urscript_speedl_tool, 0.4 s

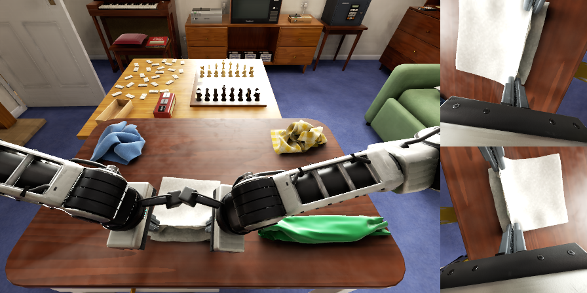R -20 445 184, -34 91 22, 4 -22 98, 2. L -150 445 187, 7 97 21, -3 21 -98, 2. Base. Head 0 46. Camera 1276, 0 72 70, 100 0 0

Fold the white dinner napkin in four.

speedl(in_tool([-0.008, -0.010, 0.016, -0.04, 0.00, -0.01]), a=5) # right
rq_move(244) # right
speedl(in_tool([-0.001, 0.009, 0.019, 0.07, 0.00, 0.01]), a=5) # left
rq_move(246) # left
set_base([0.000, 0.000, 0.000])
set_head([0.00, 0.00])
